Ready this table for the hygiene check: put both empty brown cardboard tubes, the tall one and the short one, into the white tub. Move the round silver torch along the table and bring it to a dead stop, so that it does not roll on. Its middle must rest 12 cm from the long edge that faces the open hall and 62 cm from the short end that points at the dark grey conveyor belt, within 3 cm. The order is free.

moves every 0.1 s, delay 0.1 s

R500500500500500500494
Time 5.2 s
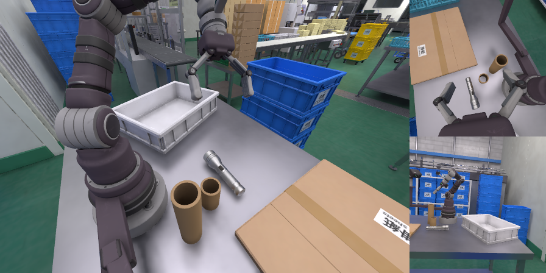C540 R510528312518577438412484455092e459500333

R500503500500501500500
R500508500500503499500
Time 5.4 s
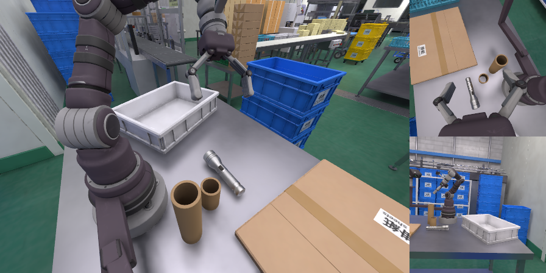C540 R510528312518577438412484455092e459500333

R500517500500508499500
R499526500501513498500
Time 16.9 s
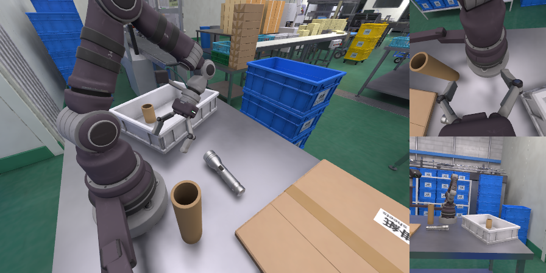C540 R482559316458569441418499557086e468497327

R537488453496479501500
R533489460496483501500
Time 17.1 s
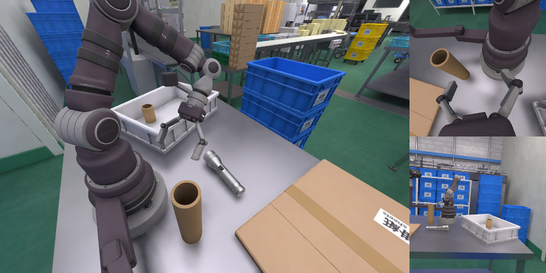C540 R487557310463568437413499549086e467498329

R527491468496487500500
R520493477497491500500
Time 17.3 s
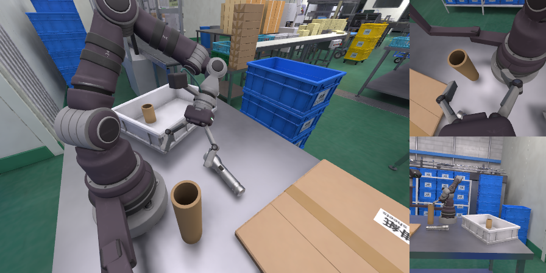C540 R492556303468567433409499542086e466500332

R514495484498494500500
hold
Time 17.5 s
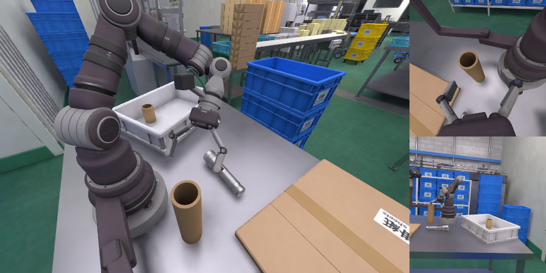C540 R495555300472566431407499537086e466502333

R505499496
R502500499
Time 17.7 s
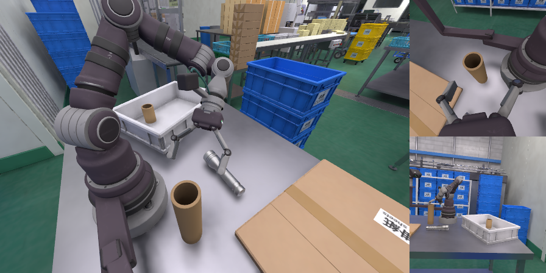C540 R496554298473566430407499536086e467502334

hold
hold
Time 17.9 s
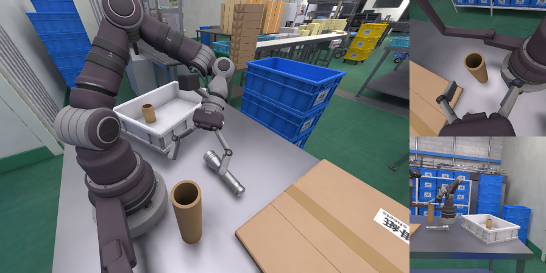C540 R497554298473566430406500535086e467502334

R499505495
R498510490
R495519480
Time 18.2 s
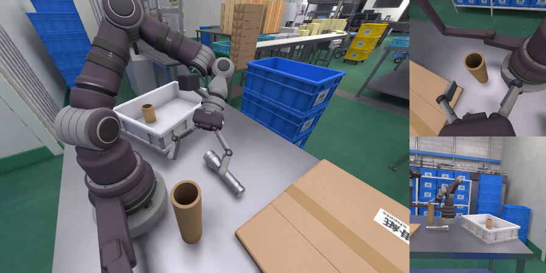C540 R497555298473566429406500535086e467502334

R493525473500500500490
R492526471
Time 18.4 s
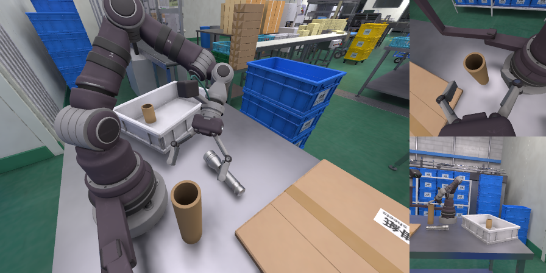C540 R496557295473565429406500535086e468502334

R492524475
R493518481
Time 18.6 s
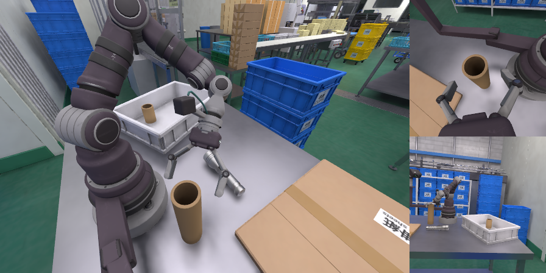C540 R495562290473565429406499535086e471503333

R495512487
hold
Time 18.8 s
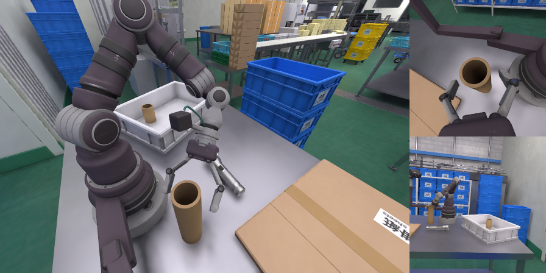C540 R494565287473565429406499535077e473503332

R499503497
hold
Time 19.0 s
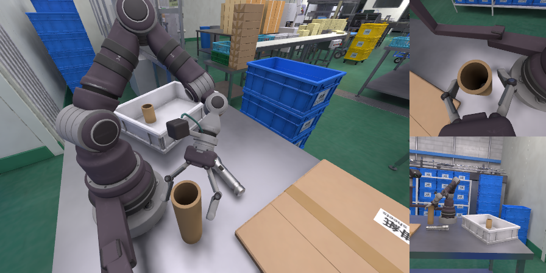C540 R493566285473565429406500535076e473503332

hold
hold
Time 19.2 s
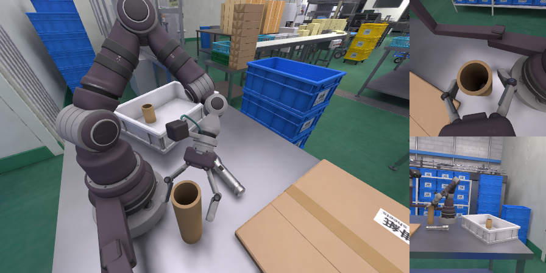C540 R493567285473566429406500535076e473504332

R500500500500500500460
hold
hold
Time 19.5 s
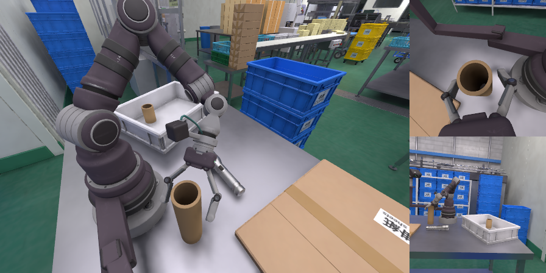C540 R493567285473566429406500535076e473504332

hold
hold
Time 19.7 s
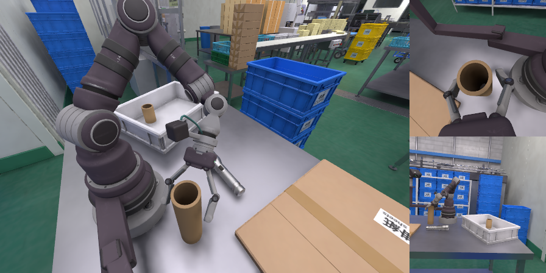C540 R493567285473566429406500535067e473504332

hold
hold
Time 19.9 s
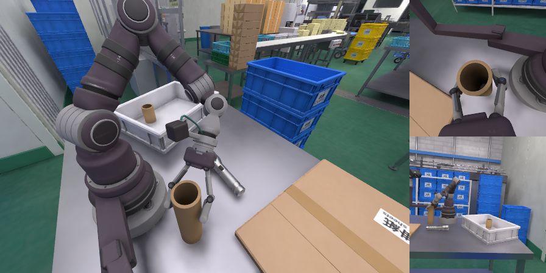C540 R493567285473566429406500535050e473504332

hold
hold
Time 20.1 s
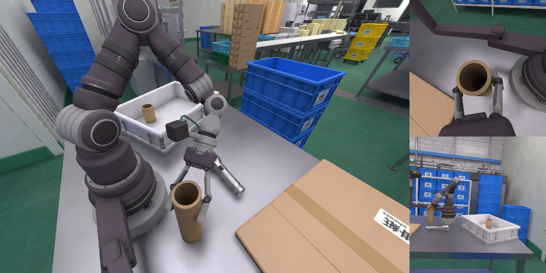C540 R493567285473566429406500535045e473504332

hold
hold
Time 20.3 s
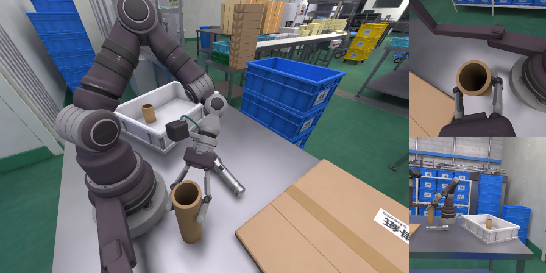C540 R493567285473566429406500535045e473504332

hold
R501493501
R503486503500499500500
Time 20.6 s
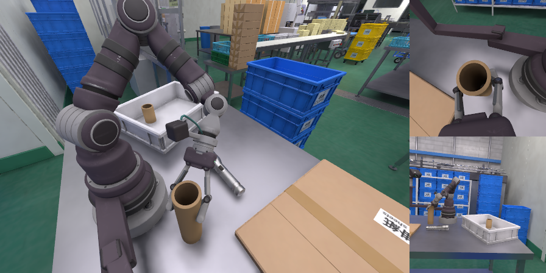C540 R493566285473566429406500535045e473503332

R508476510500494499500
R512470519500488500500
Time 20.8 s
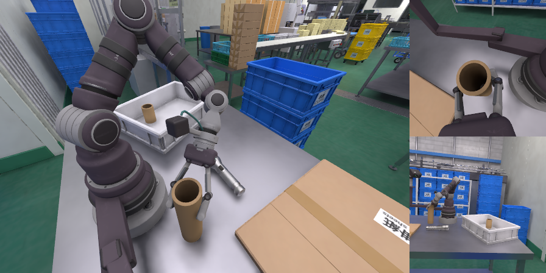C540 R493564286474566429406500535045e473503332

R516471529500482500500
R517475535500478500500
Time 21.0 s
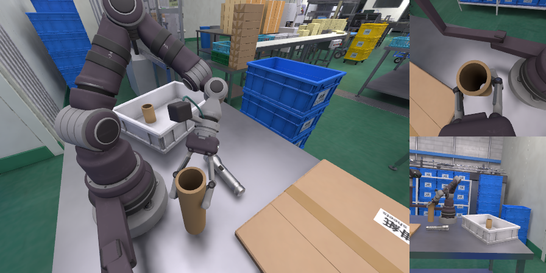C540 R496559289479566428404500528045e469501332

R518482538499475500500
R517487539499474500500
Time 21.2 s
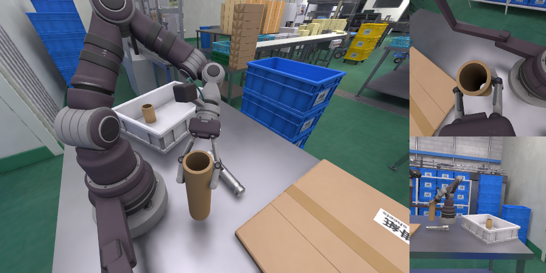C540 R498555294488566426401500516045e465500333

R517491539499474500500
R516493538500474500500
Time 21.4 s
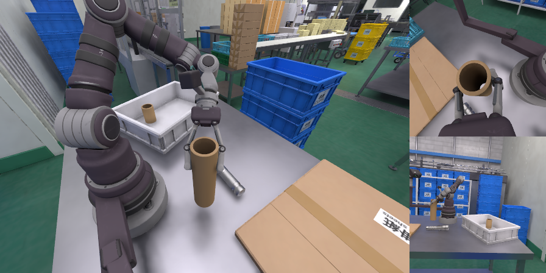C540 R501553301499565424400500502045e461501334

R515495537500473500500
R514495537500473500500e489499499
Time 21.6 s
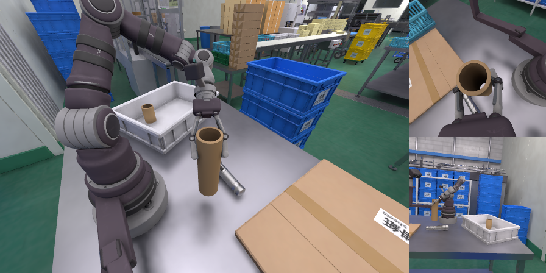C540 R504552307510565425401500487045e458501335

R512496537500473500500e492497497
R511495536500474500500e495496495
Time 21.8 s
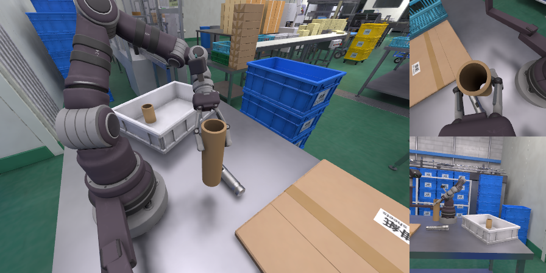C540 R506551314523565428405500469045e455501335

R509495536500474500500e495496495
R507494536500474500500e495496495
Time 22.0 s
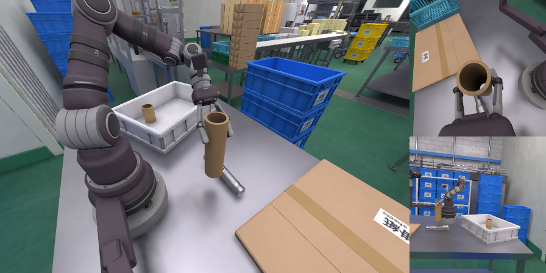C540 R508551319531565431409500459045e455501335

R505494536500474500500e496495494
R503493536500474500500e496495493
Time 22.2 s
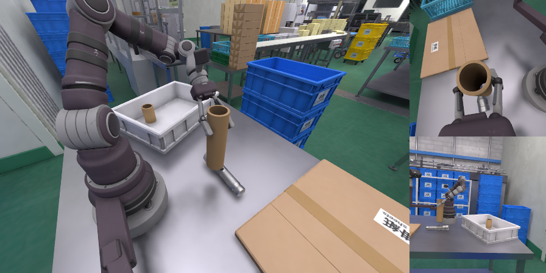C540 R509550324541565436416500446045e454500334

R501493537500474500500e497494493
R498492537500473500500e497494492
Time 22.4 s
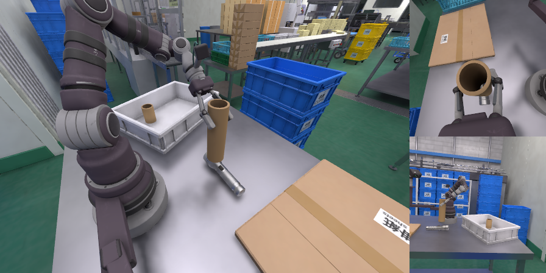C540 R509549330550565443424500435045e454499333

R496492537500474500500e498494492
R493491537500474500500e498494491
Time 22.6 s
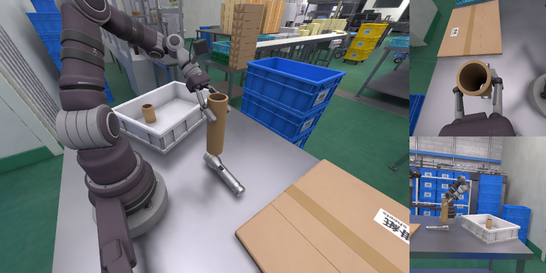C540 R509547336558565451435500424045e453499332

R491491536500474500500e499494491
R488490536500474500500e499494491
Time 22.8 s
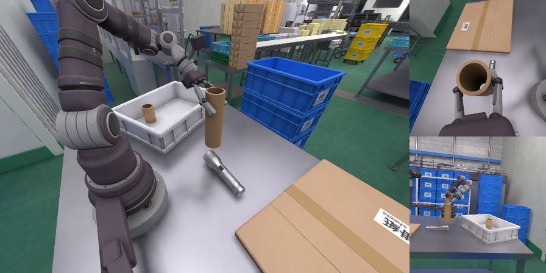C540 R508546342564565459447500415045e453498331

R486490537500474500500e499495491
R484489537500474500500e500495493
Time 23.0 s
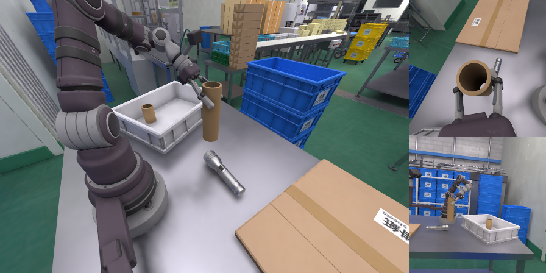C540 R506544348569565469460500409045e453497329

R483489538500474500500e500496494
R482489539500474500500e501497495
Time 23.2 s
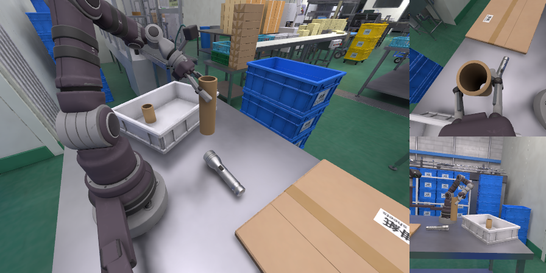C540 R503543354573565479473500404045e452496328

R481489540501474500500e501498497
R480489541500474500500e501500500
